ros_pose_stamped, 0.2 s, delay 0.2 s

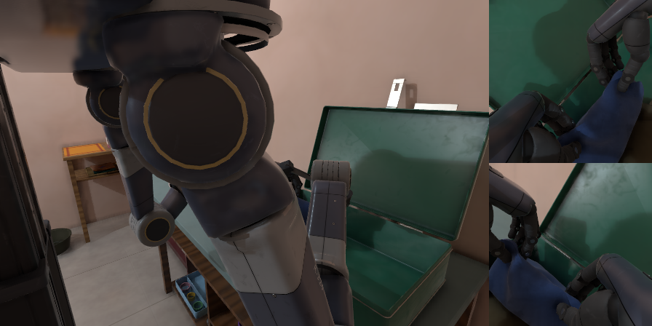R 514 -1 123, 16 32 -93, 91 32 27, 2, tips 20 41 123, 19 59 126, 4 57 125, -13 52 122, -28 54 109. L 511 114 123, 21 -20 -96, -85 45 -28, 3, tips 15 -41 122, 21 -60 125, 5 -59 125, -12 -54 122, -27 -55 109. Base. Camera -12 -406 450, 54 79 -28, 82 -57 -3
right_pose: {position: {x: 0.5137, y: -0.0006, z: 0.1227}, orientation: {x: -0.551, y: -0.814, z: -0.183, w: 0.024}}
right_gripper: {position: 0.0019}
right_thumb: {thumb_x: 0.0197, thumb_y: 0.0411, thumb_z: 0.1227}
right_index: {index_x: 0.0193, index_y: 0.0594, index_z: 0.1257}
right_middle: {middle_x: 0.0042, middle_y: 0.0566, middle_z: 0.1245}
right_ring: {ring_x: -0.0126, ring_y: 0.0523, ring_z: 0.1215}
right_little: {little_x: -0.0278, little_y: 0.0540, little_z: 0.1092}
left_pose: {position: {x: 0.5114, y: 0.1137, z: 0.1234}, orientation: {x: -0.506, y: 0.850, z: -0.143, w: 0.041}}
left_gripper: {position: 0.0032}
left_thumb: {thumb_x: 0.0152, thumb_y: -0.0413, thumb_z: 0.1224}
left_index: {index_x: 0.0207, index_y: -0.0599, index_z: 0.1255}
left_middle: {middle_x: 0.0046, middle_y: -0.0590, middle_z: 0.1253}
left_ring: {ring_x: -0.0124, ring_y: -0.0539, ring_z: 0.1216}
left_little: {little_x: -0.0272, little_y: -0.0550, little_z: 0.1093}
base: {forward: 0.0000, left: 0.0000, turn_left: 0.000}

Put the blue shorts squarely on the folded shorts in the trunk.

right_pose: {position: {x: 0.4883, y: 0.0005, z: 0.1026}, orientation: {x: -0.548, y: -0.817, z: -0.173, w: 0.044}}
right_gripper: {position: 0.0000}
right_thumb: {thumb_x: 0.0188, thumb_y: 0.0650, thumb_z: 0.1111}
right_index: {index_x: 0.0196, index_y: 0.0417, index_z: 0.1189}
right_middle: {middle_x: 0.0046, middle_y: 0.0496, middle_z: 0.1212}
right_little: {little_x: -0.0277, little_y: 0.0539, little_z: 0.1092}
left_pose: {position: {x: 0.4861, y: 0.1135, z: 0.1035}, orientation: {x: -0.507, y: 0.851, z: -0.131, w: 0.035}}
left_gripper: {position: 0.0000}
left_thumb: {thumb_x: 0.0181, thumb_y: -0.0641, thumb_z: 0.1116}
left_index: {index_x: 0.0199, index_y: -0.0432, index_z: 0.1187}
left_middle: {middle_x: 0.0048, middle_y: -0.0502, middle_z: 0.1213}
left_ring: {ring_x: -0.0123, ring_y: -0.0530, ring_z: 0.1212}
left_little: {little_x: -0.0271, little_y: -0.0550, little_z: 0.1093}
base: {forward: 0.0001, left: -0.0001, turn_left: 0.000}
